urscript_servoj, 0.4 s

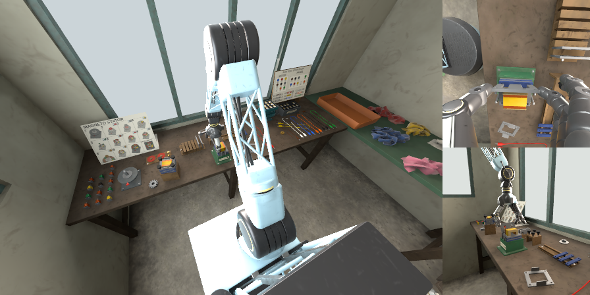R joints 3 35 -5 113 5 32 -9, 659 -76 158, 0 0 -100, 100 -6 0, 90, tips 0 -59 176, 30 94 176, 0 54 178, -30 102 174. Torso joints 557. Camera 11 171 925, 59 -27 -76, -42 -91 0
servoj([0.0551, 0.6098, -0.0876, 1.9699, 0.0913, 0.5649, -0.1485])
rq_move(104)
set_thumb([0.000, -0.059, 0.176])
set_index([0.030, 0.094, 0.176])
set_middle([0.000, 0.054, 0.178])
set_ring([-0.030, 0.102, 0.174])
set_torso([0.557])

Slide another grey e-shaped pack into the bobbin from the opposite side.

servoj([0.0083, 0.6331, -0.1027, 1.9707, 0.1153, 0.5468, -0.1347])
rq_move(129)
set_thumb([0.000, -0.043, 0.175])
set_middle([0.000, 0.031, 0.176])
set_ring([-0.030, 0.108, 0.170])
set_torso([0.558])
